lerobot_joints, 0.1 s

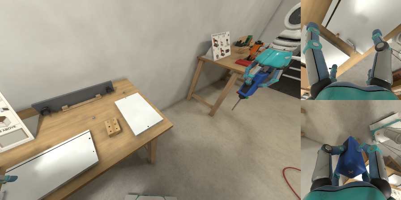R joints 53 54 -54 67 75 -82 -90, 536 -417 257, 1 0 -100, -33 94 0, 34, tips 0 -23 121, 23 0 121, 0 25 122, -24 0 122. L joints -9 81 -48 110 -128 44 -20, 174 493 90, -1 0 -100, 55 -84 0, 124, tips 0 70 124, 87 0 116, 0 -68 125, -86 0 117. Torso joints 679. Base. Head 2 42. Camera 160 3 480, 74 3 -67, 3 -100 0
{"right_j1.pos": 52.6, "right_j2.pos": 54.4, "right_j3.pos": -53.6, "right_j4.pos": 67.1, "right_j5.pos": 75.2, "right_j6.pos": -81.9, "right_j7.pos": -90.0, "right_grip.pos": 27, "right_thumb_x.pos": 0.0, "right_thumb_y.pos": -23.2, "right_thumb_z.pos": 121.1, "right_index_x.pos": 23.4, "right_index_y.pos": 0.0, "right_index_z.pos": 121.0, "right_middle_x.pos": 0.0, "right_middle_y.pos": 24.6, "right_middle_z.pos": 122.1, "right_ring_x.pos": -24.4, "right_ring_y.pos": 0.0, "right_ring_z.pos": 121.8, "left_j1.pos": -8.7, "left_j2.pos": 80.8, "left_j3.pos": -48.2, "left_j4.pos": 109.6, "left_j5.pos": -127.7, "left_j6.pos": 43.9, "left_j7.pos": -19.6, "left_grip.pos": 98, "left_thumb_x.pos": 0.0, "left_thumb_y.pos": 69.6, "left_thumb_z.pos": 124.3, "left_index_x.pos": 87.0, "left_index_y.pos": 0.0, "left_index_z.pos": 115.5, "left_middle_x.pos": 0.0, "left_middle_y.pos": -68.0, "left_middle_z.pos": 124.8, "left_ring_x.pos": -85.8, "left_ring_y.pos": 0.0, "left_ring_z.pos": 116.7, "t1.pos": 679.3, "forward.pos": 0.0, "left.pos": 0.0, "turn_left.pos": 0.0, "pan.pos": 2.0, "tilt.pos": 42.0}

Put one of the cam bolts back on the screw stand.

{"right_j1.pos": 52.6, "right_j2.pos": 54.5, "right_j3.pos": -53.6, "right_j4.pos": 67.3, "right_j5.pos": 75.2, "right_j6.pos": -82.0, "right_j7.pos": -89.9, "right_grip.pos": 16, "right_thumb_x.pos": 0.0, "right_thumb_y.pos": 14.8, "right_thumb_z.pos": 92.5, "right_index_x.pos": -23.6, "right_index_y.pos": -1.0, "right_index_z.pos": 69.0, "right_middle_x.pos": 2.0, "right_middle_y.pos": -24.4, "right_middle_z.pos": 76.0, "right_ring_x.pos": 23.6, "right_ring_y.pos": -1.0, "right_ring_z.pos": 75.7, "left_j1.pos": -8.7, "left_j2.pos": 80.8, "left_j3.pos": -48.2, "left_j4.pos": 109.6, "left_j5.pos": -127.7, "left_j6.pos": 43.9, "left_j7.pos": -19.6, "left_grip.pos": 100, "left_thumb_x.pos": 0.0, "left_thumb_y.pos": 72.4, "left_thumb_z.pos": 123.2, "left_index_x.pos": 96.0, "left_index_y.pos": 0.0, "left_index_z.pos": 108.5, "left_middle_x.pos": 0.0, "left_middle_y.pos": -72.6, "left_middle_z.pos": 123.1, "left_ring_x.pos": -94.8, "left_ring_y.pos": 0.0, "left_ring_z.pos": 109.7, "t1.pos": 679.3, "forward.pos": 0.1, "left.pos": 0.0, "turn_left.pos": 0.0, "pan.pos": 1.9, "tilt.pos": 42.0}
